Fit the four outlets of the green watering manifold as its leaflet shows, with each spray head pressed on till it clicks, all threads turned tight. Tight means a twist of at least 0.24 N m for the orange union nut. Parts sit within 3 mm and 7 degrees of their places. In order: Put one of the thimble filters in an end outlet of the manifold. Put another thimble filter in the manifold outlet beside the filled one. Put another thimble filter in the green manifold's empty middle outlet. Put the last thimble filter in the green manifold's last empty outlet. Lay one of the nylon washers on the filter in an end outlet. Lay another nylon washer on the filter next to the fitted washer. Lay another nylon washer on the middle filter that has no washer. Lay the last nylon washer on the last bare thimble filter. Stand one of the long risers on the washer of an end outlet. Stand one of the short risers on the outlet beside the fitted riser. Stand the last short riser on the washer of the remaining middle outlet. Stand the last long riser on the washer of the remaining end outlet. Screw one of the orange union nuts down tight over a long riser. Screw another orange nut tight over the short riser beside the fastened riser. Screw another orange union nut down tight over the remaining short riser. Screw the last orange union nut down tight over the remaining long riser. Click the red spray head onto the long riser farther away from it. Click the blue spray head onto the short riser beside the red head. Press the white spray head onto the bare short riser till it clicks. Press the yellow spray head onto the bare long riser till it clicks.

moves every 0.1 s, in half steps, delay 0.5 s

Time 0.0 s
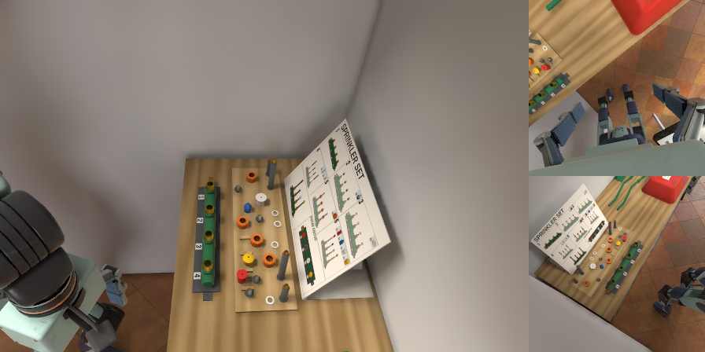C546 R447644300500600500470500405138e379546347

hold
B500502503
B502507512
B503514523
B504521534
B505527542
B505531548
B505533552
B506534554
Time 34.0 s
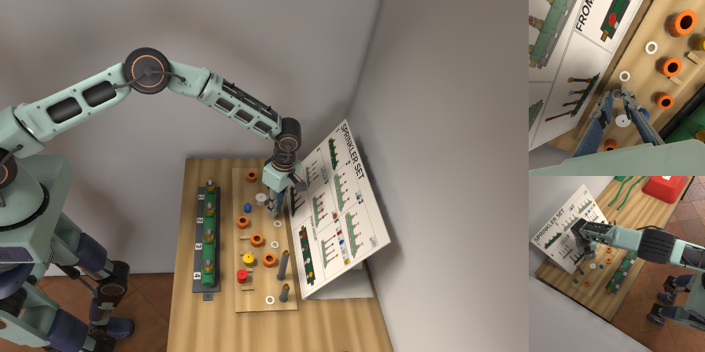C546 R524715428499600500435500424021e447606425

R404466524
R402468525
R402470525
R404476526
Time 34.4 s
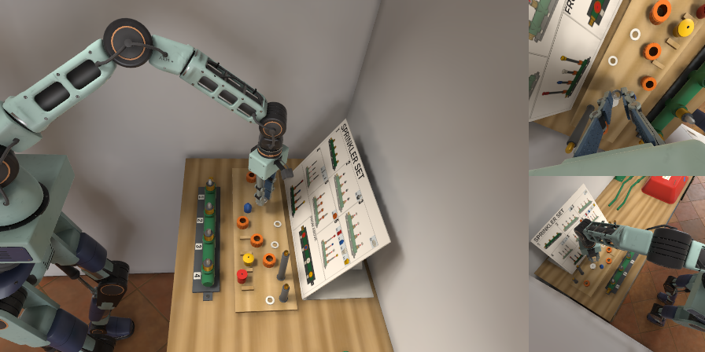C546 R513706431500600501435500424021e439594429

R418486522e439466509
R435496517e454480509
R463506510e478492505
R488510503e497502503
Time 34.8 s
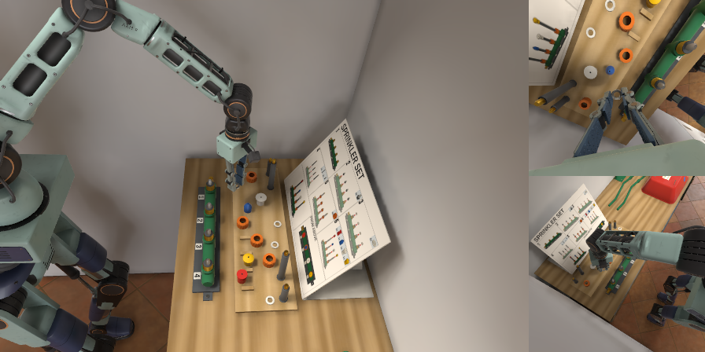C546 R491698436500600501435500424021e423578433

R498510501e504506505
R500506500e503504503
R500502500e503500501
Re502500499
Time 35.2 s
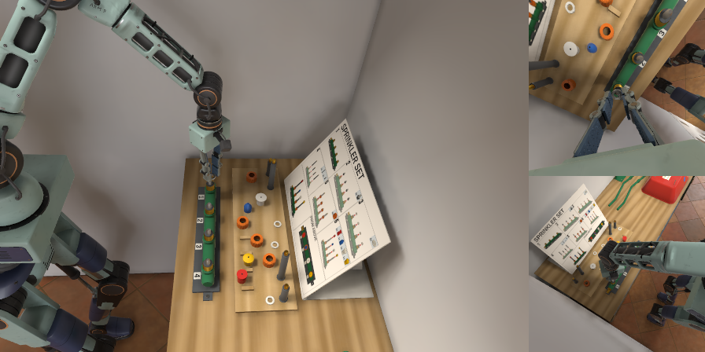C546 R475696441500600500435500424021e409569434

hold
hold
R501508502
R503518501
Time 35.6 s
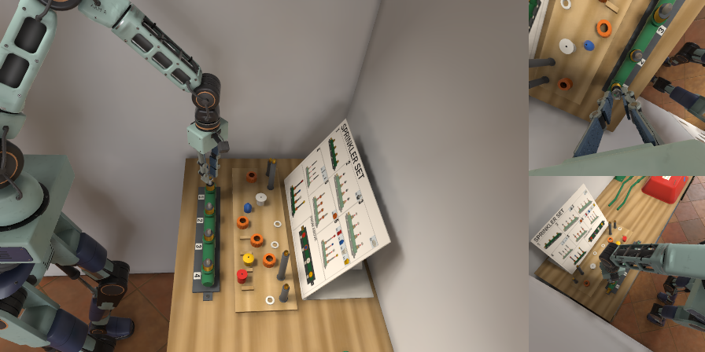C546 R474697441499600500435499424021e409570434

R503522501
R501520502
R500516500
R500510500
R500506500
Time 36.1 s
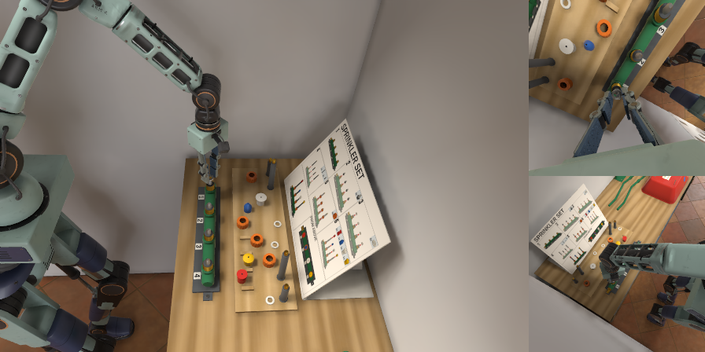C546 R474698441499600500435499424021e410570434

R500504500
hold
hold
R500500500499500498511
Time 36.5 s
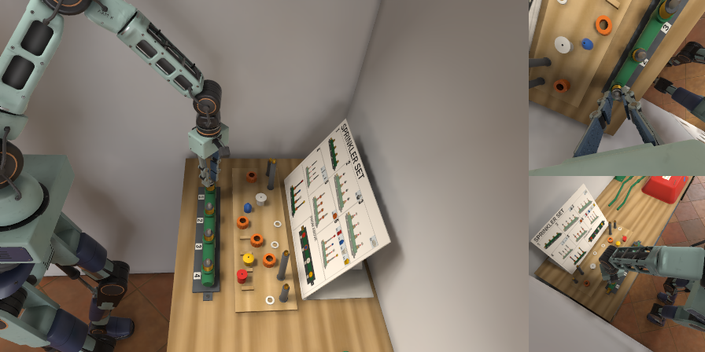C546 R475702441499600500435499424021e412572436

hold
hold
hold
R500498500
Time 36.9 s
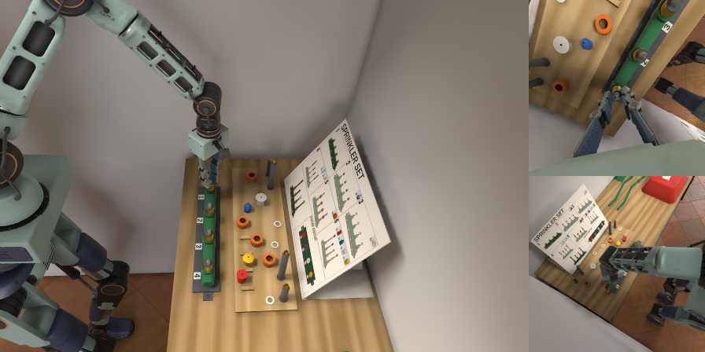C546 R475703441499600500435499424021e412573436

R500484500
R504470498
R521468489500492500500
R543478479501480502500
